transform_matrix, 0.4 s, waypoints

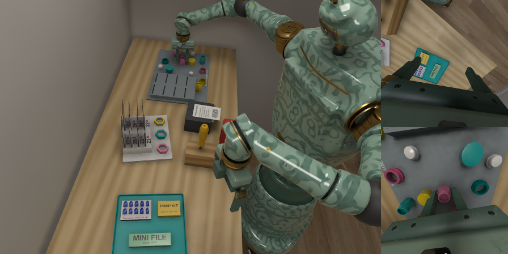R 361 -660 40, -2 1 -100, 97 -25 -2, 36. L 521 245 278, 0 0 -100, 0 100 0, 110. Base. Camera 788 605 955, -26 -63 -73, -95 30 8
right matrix: 0.255 0.967 -0.019 0.361 0.967 -0.254 0.013 -0.660 0.008 -0.022 -1.000 0.040; gripper: 0.036
left matrix: -1.000 -0.001 0.000 0.521 -0.001 1.000 0.000 0.245 0.000 0.000 -1.000 0.278; gripper: 0.110
base: 0.000 0.000 0.000

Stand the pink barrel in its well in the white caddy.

right matrix: 0.255 0.967 -0.020 0.361 0.967 -0.254 0.013 -0.660 0.008 -0.022 -1.000 0.040; gripper: 0.000
left matrix: -1.000 -0.001 0.000 0.521 -0.001 1.000 0.000 0.245 0.000 0.000 -1.000 0.277
